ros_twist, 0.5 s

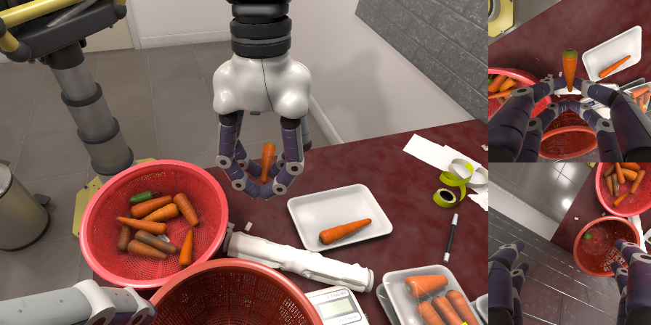R 814 -499 1048, 0 0 -100, 13 99 0, 202, tips 30 -117 235, 29 116 235, -29 116 235, -29 -116 235. L 764 -81 910, 20 -14 -97, 91 39 13, 9, tips 29 18 233, 29 -18 234, -29 -10 234, -29 9 234. Camera 913 -389 1353, -34 55 -76, 83 56 3

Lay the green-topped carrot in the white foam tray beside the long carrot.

right_twist: {linear: {x: 0.000, y: 0.000, z: 0.000}, angular: {x: 0.00, y: 0.00, z: 0.00}}
right_gripper: {position: 0.202}
right_thumb: {thumb_x: 0.000, thumb_y: 0.000, thumb_z: 0.000}
right_index: {index_x: 0.000, index_y: 0.000, index_z: 0.000}
right_middle: {middle_x: 0.000, middle_y: 0.000, middle_z: 0.000}
right_ring: {ring_x: 0.000, ring_y: 0.000, ring_z: 0.000}
left_twist: {linear: {x: 0.077, y: 0.057, z: -0.043}, angular: {x: -0.03, y: 0.10, z: -0.67}}
left_gripper: {position: 0.000}
left_thumb: {thumb_x: 0.000, thumb_y: 0.000, thumb_z: 0.000}
left_index: {index_x: 0.000, index_y: 0.000, index_z: 0.000}
left_middle: {middle_x: 0.000, middle_y: 0.000, middle_z: 0.000}
left_ring: {ring_x: 0.000, ring_y: 0.000, ring_z: 0.000}
